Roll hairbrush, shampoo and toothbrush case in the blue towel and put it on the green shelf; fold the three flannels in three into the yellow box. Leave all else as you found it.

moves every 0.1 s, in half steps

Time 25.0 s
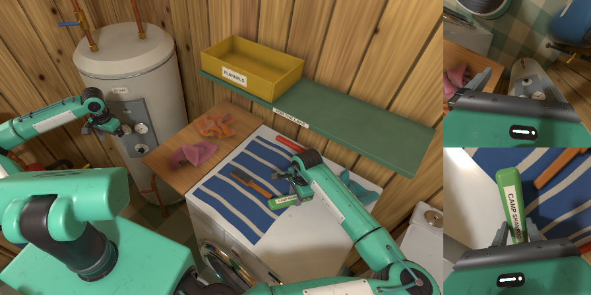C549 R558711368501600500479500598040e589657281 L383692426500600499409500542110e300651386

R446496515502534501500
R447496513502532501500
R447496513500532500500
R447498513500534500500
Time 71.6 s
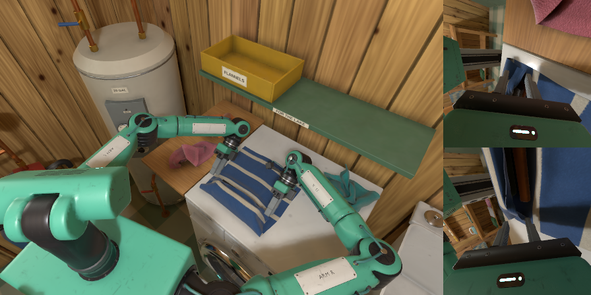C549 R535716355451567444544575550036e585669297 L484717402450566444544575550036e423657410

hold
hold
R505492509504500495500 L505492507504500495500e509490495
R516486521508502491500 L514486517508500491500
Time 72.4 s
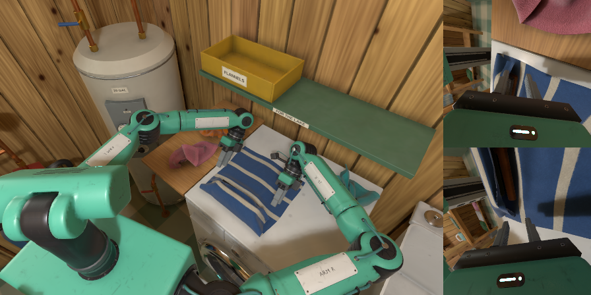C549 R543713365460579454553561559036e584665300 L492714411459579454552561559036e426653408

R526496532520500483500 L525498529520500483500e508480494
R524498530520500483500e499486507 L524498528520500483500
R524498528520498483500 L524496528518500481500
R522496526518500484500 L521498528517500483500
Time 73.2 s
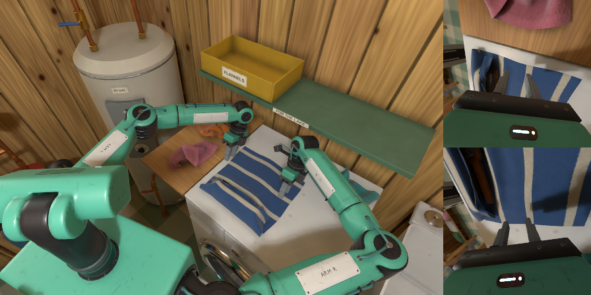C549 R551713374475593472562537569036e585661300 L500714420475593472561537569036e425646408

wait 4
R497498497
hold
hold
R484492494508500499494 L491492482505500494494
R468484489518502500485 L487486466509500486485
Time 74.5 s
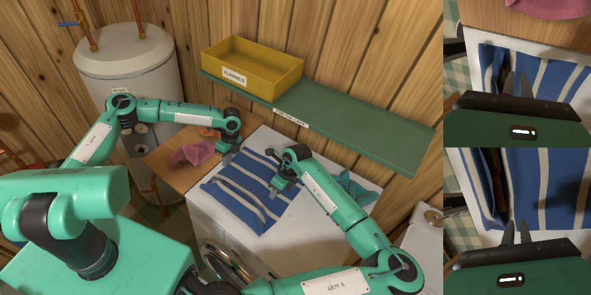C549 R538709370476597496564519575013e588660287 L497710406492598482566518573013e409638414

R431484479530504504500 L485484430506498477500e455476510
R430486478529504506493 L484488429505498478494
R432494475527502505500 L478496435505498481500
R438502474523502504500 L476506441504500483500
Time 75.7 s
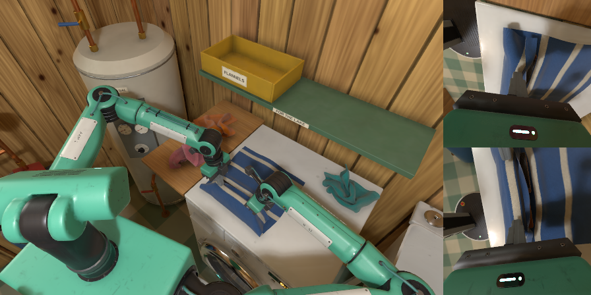C549 R518710362472593525566500575000e590662276 L491711385513598489566499575000e397633417

R508512512501500498500 L507510511
R509514510 L509512510
R508516509 L508516509
R506520508 L506516508
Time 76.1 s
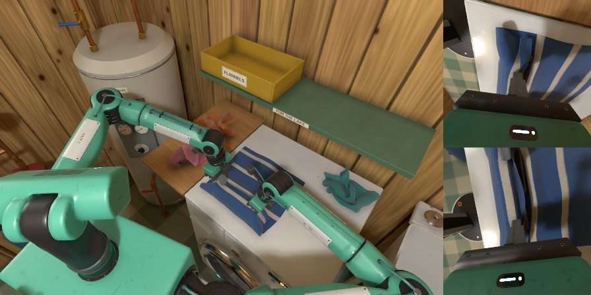C549 R520713365472593525566499575000e589663276 L493715388513598489566500575000e399636417

R506524508 L507514511
R508530509 L510516513499500502500
R507534511 L511516515
R507532511 L514514517
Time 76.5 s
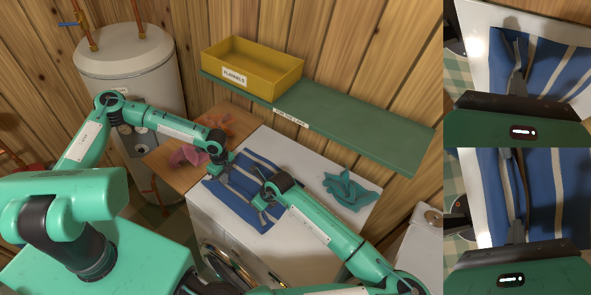C549 R522717367472593525566500575000e589665277 L496717391513598488566501575000e401639417

R508514512 L514500517
R508506509 L511496515
R511504512 L511502515
R513506516 L511510515
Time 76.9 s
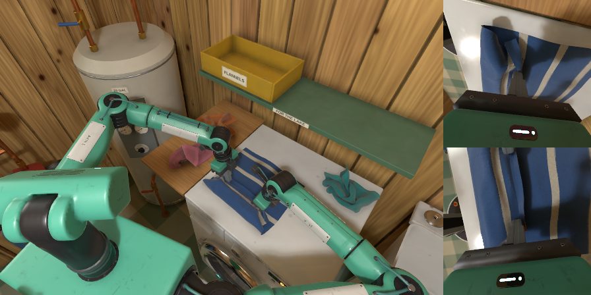C549 R525720370472593525566500575000e589666278 L499718395513598488566500575000e403640416

R512504517 L511514515e515508497
R513502516 L510512513
R514500514 L508506515
R517498514 L507504516
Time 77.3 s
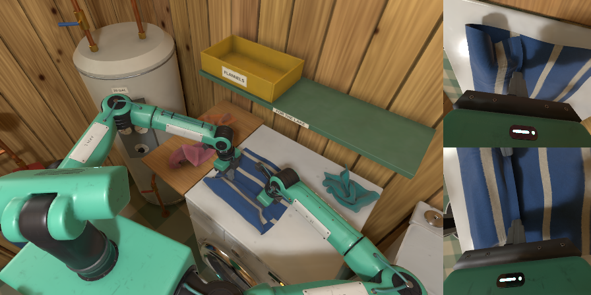C549 R528721374472593525566500575000e589666280 L502720398513598488566501575000e405642416

R520496514 L507500519
R519494511 L504498517
R513492506 L501498514
R507494504 L501498508
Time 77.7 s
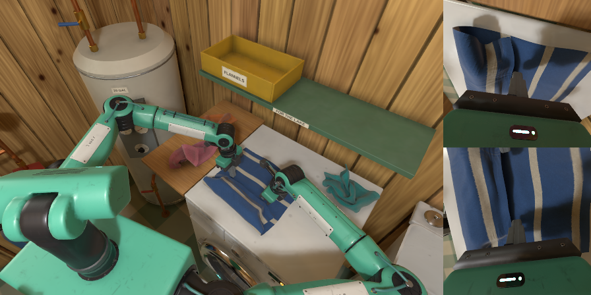C549 R533720376472593525566500575000e589666280 L503721402513598488566500575000e406643416

L499498504
R500498500
R498498499
hold
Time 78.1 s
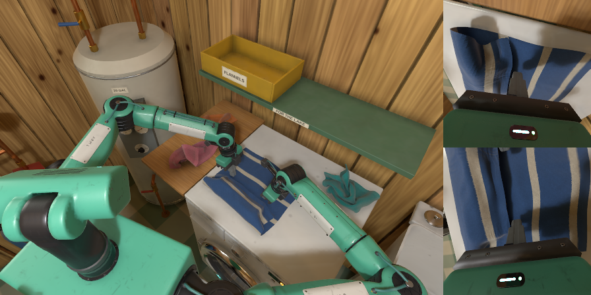C549 R533720377472593525566500575000e589666280 L504721403513598488566500575000e406643416

R500498500500500500510 L497496503503500500510
R519496505498500493508 L502496523506500499508
R542496512496502483510 L508496543508500499506
R563496521494502476500 L514496564513500500500e516494493
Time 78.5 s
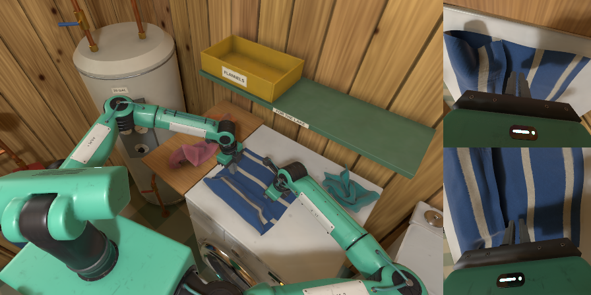C549 R538720378478595524567497575016e589665281 L505720408513599492566497575012e407643416

R575498529490502474508 L520496579517498498512e526494490
R580498535490502474500 L527496583517498498500e533502488
R576500540490502474506 L532500581514498502506
R574504543489502475500 L534504578515498504500
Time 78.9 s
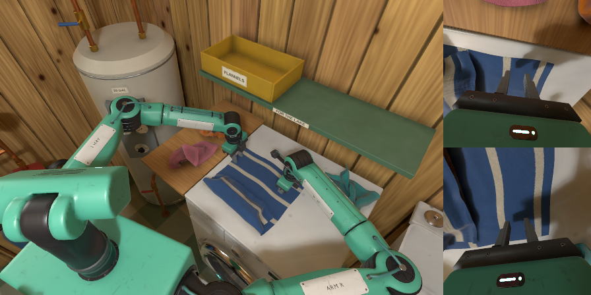C549 R556720386496598517566490574030e587663289 L511720426512599503566489575030e413643413

R568508543489502478500 L535508573512500505500
R550506537493502484500 L528508557510500503500
R532504524496502489500 L517506535
R512500510 L507502514
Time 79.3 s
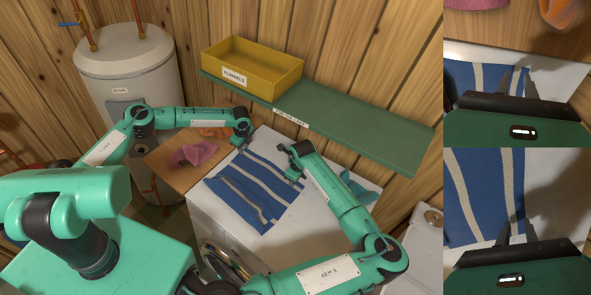C549 R568722394508599511566487574030e585662298 L517722439509599510566486574030e423648409

R500498503500500497503 L500498503503500500503
hold
hold
hold
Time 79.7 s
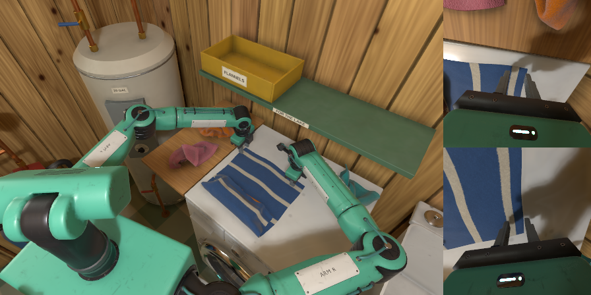C549 R568722394509599510566486574033e585662299 L517722439509599511566486574033e424648409

hold
hold
hold
hold
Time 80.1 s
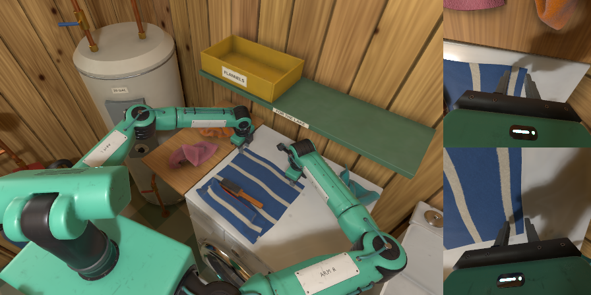C549 R568722394509599510566486574033e585662299 L517722439509599511566486574033e424648409

hold
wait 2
R498498499505500497500 L500498497504500495500e503496500
R500498497509500492500 L503500497509500492500
R498498496513500487500 L504498498513500487500
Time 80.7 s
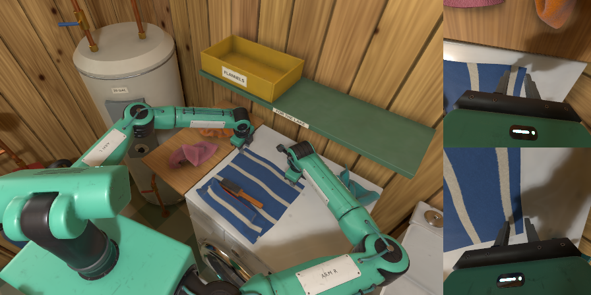C549 R568722394513598515565480573033e585662297 L518723439513598516565480573033e422646410

R498498496517498486500 L507500498516500484500
R500498497518498484500 L507502498517500483500
R501500498518500484500 L507500498517500483500
R500500497513500487500 L504498498513500487500
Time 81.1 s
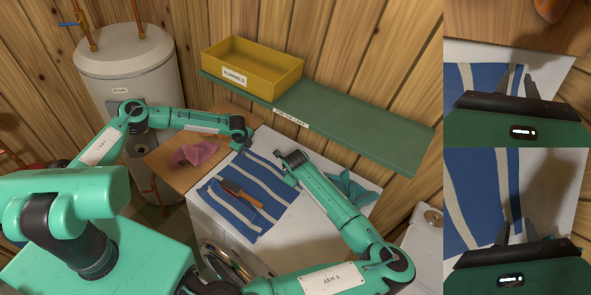C549 R569723394524593528561463570033e587663292 L520723439525593528562463570033e418644411

R500498497509500492500 L501500498509500492500
L500500497504500495500
R498498499501500498500
hold
hold
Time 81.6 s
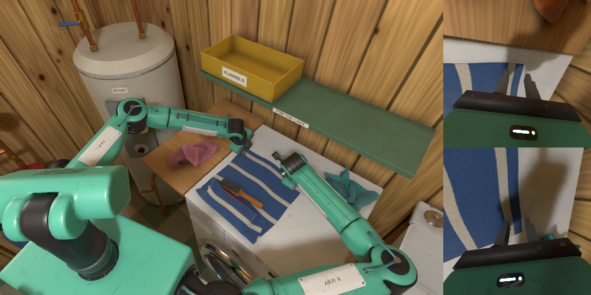C549 R569723394527591531560459569033e587663291 L521723439527592530561460569033e417643412

R498498499 L498500499
R497504500 L498504499
R497506500 L500506500
R499504502 L499504502
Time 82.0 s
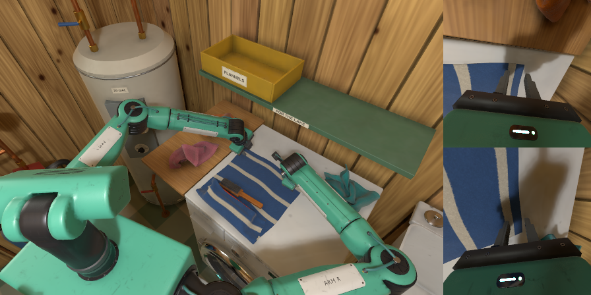C549 R569723394527591531560459569033e587664291 L521725439527592530561460569033e417644412

L499502502
R498504499 L499502502
hold
R498502499
R503502505 L503504505
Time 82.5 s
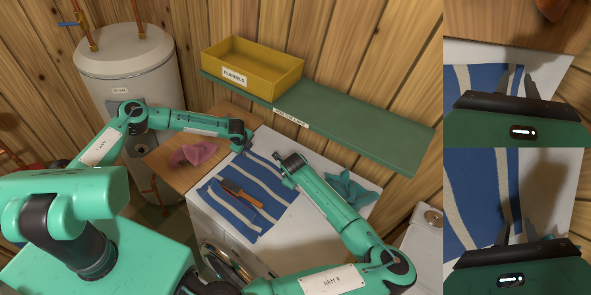C549 R569723394526591531560459569033e587664291 L521725439527592530561460569033e418645412

R514502517 L513502516
R521500525 L518500523
R522496526 L519496524
R522492524 L519494524
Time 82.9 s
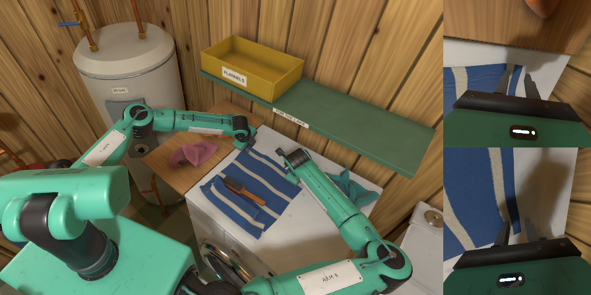C549 R574723399526592530561460569033e586664294 L525725444527592530561460569033e421647410

R522490524 L519492524
R521492525 L519492521
R521496528 L518496523
R523500529 L521500525
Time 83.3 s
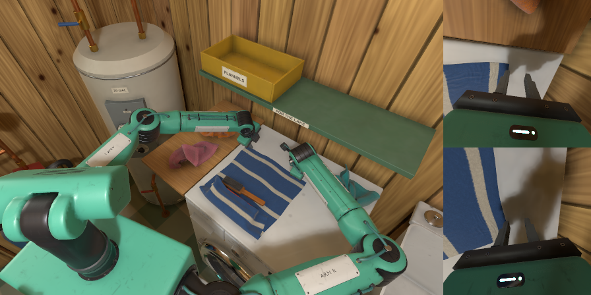C549 R579722405526592530560460569033e585664298 L530724450527592530561460569033e427651407

R523500529 L522500526
R524500528 L522500524
R524500528 L519500524
R524500528 L519502524
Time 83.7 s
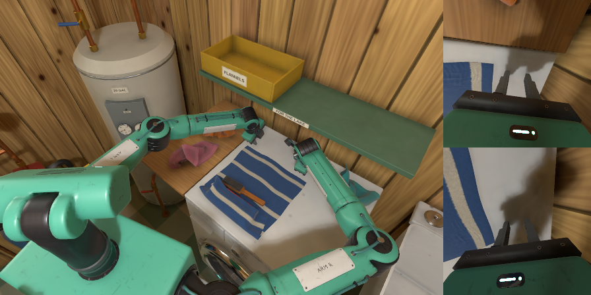C549 R585723412526592530560460569033e583665303 L535725455527592530561460569033e435656402

R524500528 L521502525
R516500521 L516500518
R506500508
hold
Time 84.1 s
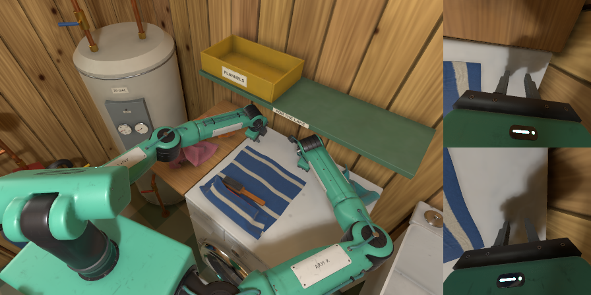C549 R588723415526592531561460569033e582665307 L539725459527592530561460569033e444661394

hold
R484484492 L487482487
R467472480 L476468470
R445474462493502505500 L455470447495500506500
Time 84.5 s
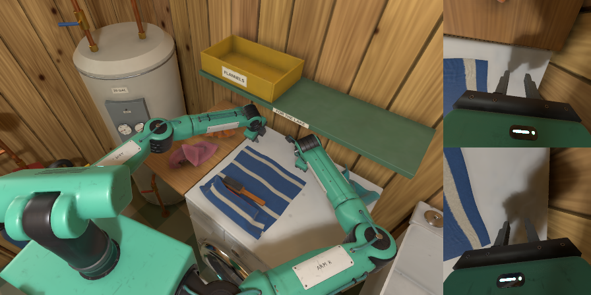C549 R584720412526592530561460569033e583664305 L536721455526592530561460569033e438656400

R430486447484502513500e501498498 L444486427486500514500e456466531
R425496440479500516500e502496494 L442496420479500519500e465474520
R425502437479500519500 L440500422478500521500e467484517
R423502436478500521500 L440500422479500519500e470490517
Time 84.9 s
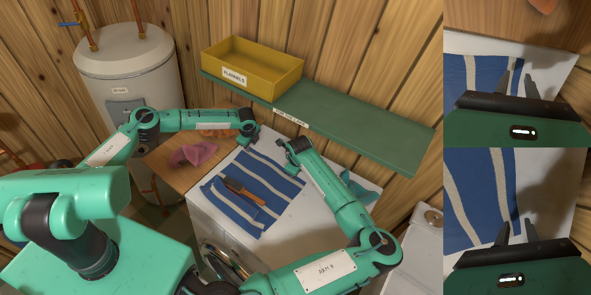C549 R568720399514598516565479573033e584663302 L523721438514598516565479573033e427649407

R422502438478500521500 L439502420477500518500e474492515
R421508442480500517500 L442506423477500518500
R425516446482500516500 L448514431482500516500
R450524463485500511500 L464522452488500511500
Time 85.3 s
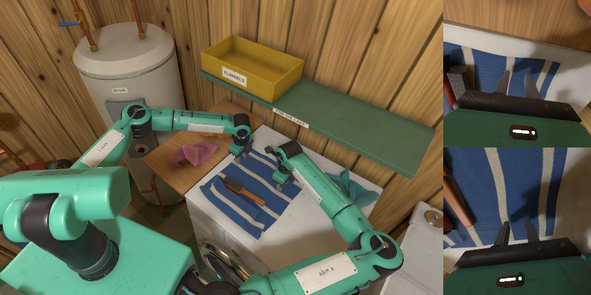C549 R552722387502600502566497575033e584664300 L512723423502600503566496575033e421648411

R476526482 L481526476492500506500
R489516494 L492518491
R495504496499500502500
hold
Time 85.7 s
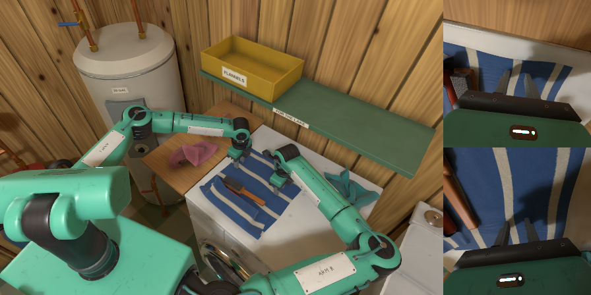C549 R550726386500600500566500575033e584666300 L511727421500600500566500575033e420650411

L497496497
R497498500500500500497
hold
hold
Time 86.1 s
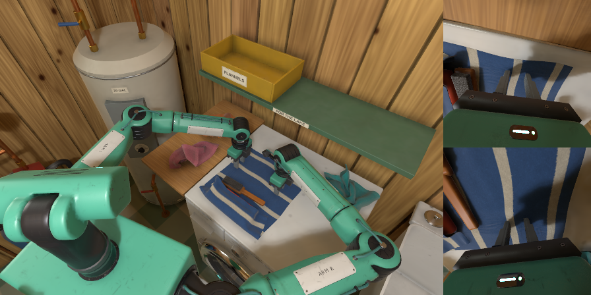C549 R550726386500600500566500575030e584666301 L511727421500600500566500575033e420650411

L500498500
hold
hold
hold
R497500500501500498503
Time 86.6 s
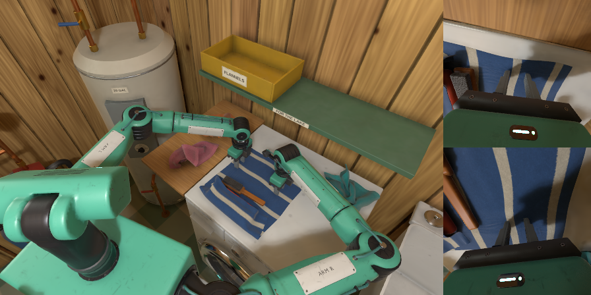C549 R550726386500600500566500575031e584666301 L511727421500600500566500575033e420650411

R499502502 L496502499
R498506499500500500497 L496506499
L498508499
L498508499500500500497
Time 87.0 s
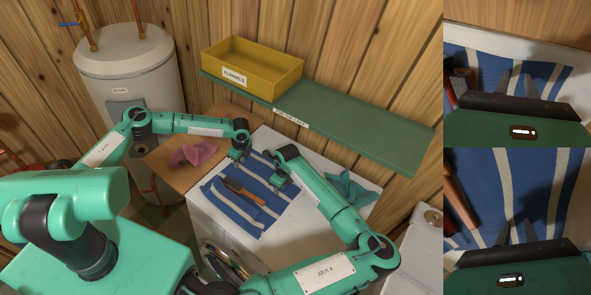C549 R550726386500600500566499575030e584666301 L511727421500600500566500575033e420651411

hold
hold
L499506502
R498508499500500500503
R498506499
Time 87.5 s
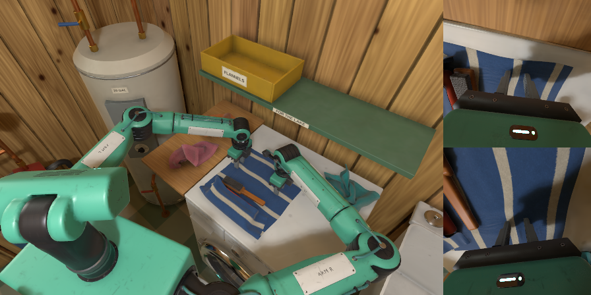C549 R550726386500600500566500575030e584666301 L511727421500600500566500575030e421651411

R503506503 L502506504501500498503
R511506512498500499497 L508506512
R516506518 L516506518
R519506521 L517506520500500500497
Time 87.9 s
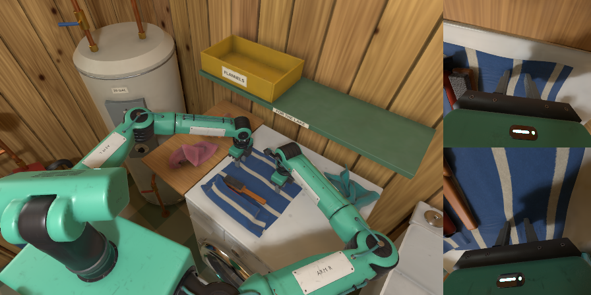C549 R552726389500600500566500575030e583666302 L513727423500600500566500575033e423652410

R519506521 L517506520
R517506520 L516506521
R517504520 L515506520503500500496
R517504520 L515506520503500500509
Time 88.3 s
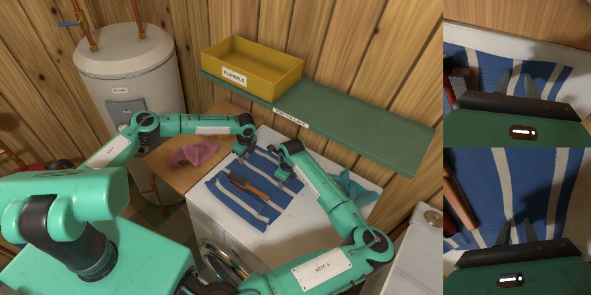C549 R556726392500600500566500575030e582666305 L517727427500600500566500575033e428654407

R520506519501500498503 L516506521
R520506519 L517506520
R517506520 L515506520
R517506520500500500497 L515506520
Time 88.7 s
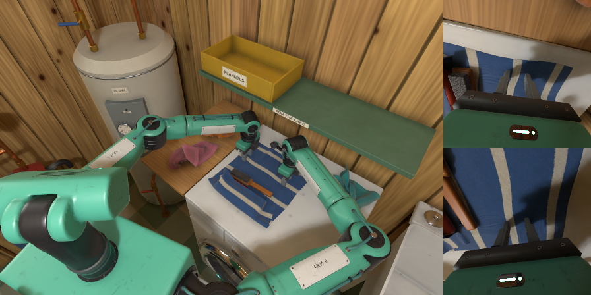C549 R560726397500600500566500575033e581666308 L521727432500600500566500575032e433656404

R519506521 L515506520
R520506519 L517506520
R519506518 L516506521
R517506520 L515506520
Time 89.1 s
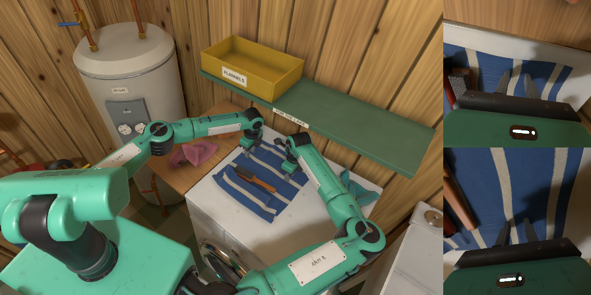C549 R564726402500600500566500575030e580666311 L524727436500600500566500575032e440658398

R514506514 L511506515
R508506506500502497503 L505506507
hold
R500506500
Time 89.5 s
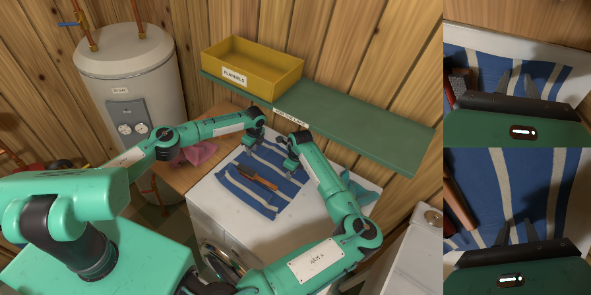C549 R566726404500600500566499575033e579666313 L526727438500600500566500575032e444660395

R500506500500500500497
hold
hold
hold
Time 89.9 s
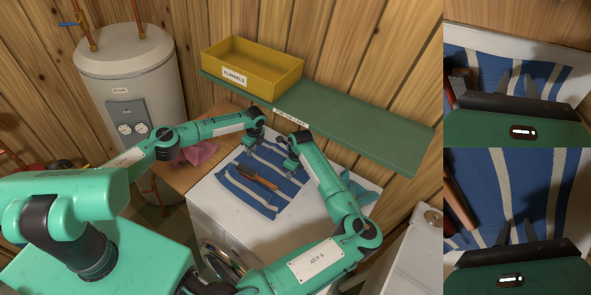C549 R566726404500600500566500575030e579666313 L526727438500600501566500575032e444660395

R496494492498500499497 L491494495498500499495
R493484481498500499490 L482482490498500499490
R485482462500500500490 L467480480501500498490
R478486445501500498480 L452486470501500498478
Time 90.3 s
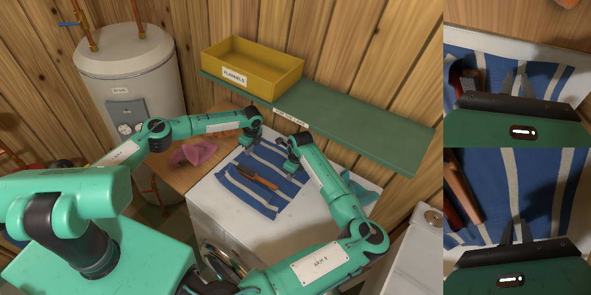C549 R564724398500600500566500575007e581665309 L522725435500600500566500575008e436656401

R473494439 L446492465e436480546
R469500440e508498481 L450496463e443480534
R465504445499500502500 L454502462
R464508449 L457508461
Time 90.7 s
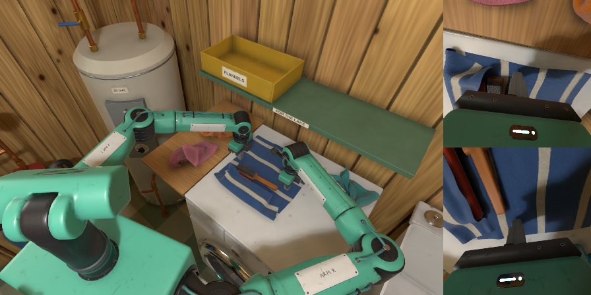C549 R558724386501600500566499575000e585665299 L512725427500600500566499575000e422652410

R469506462 L467504470
R476504475 L478504479
L488502490
R495500496
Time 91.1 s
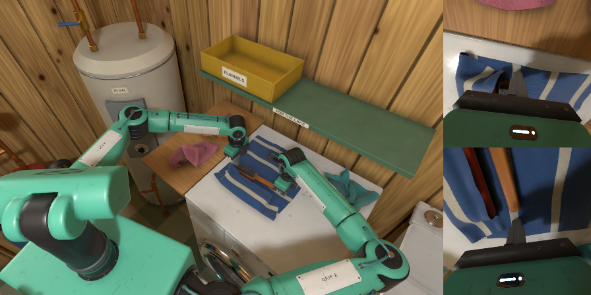C549 R554725381501600500566500575000e586665295 L508726423500600500566500575000e416651413

hold
hold
R491496498 L492498491
R483498496502500501500 L487498484
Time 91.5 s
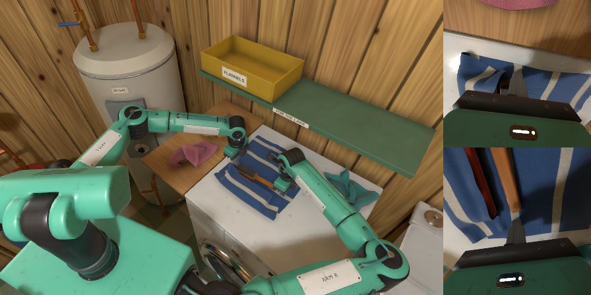C549 R553725381500600500566500575000e586666295 L507726422500600500566500575000e416651413

R475498492 L481498482
R473498488 L479500478e488496505
R476498485 L479500475e489490504
R480498481 L478498476e485496506
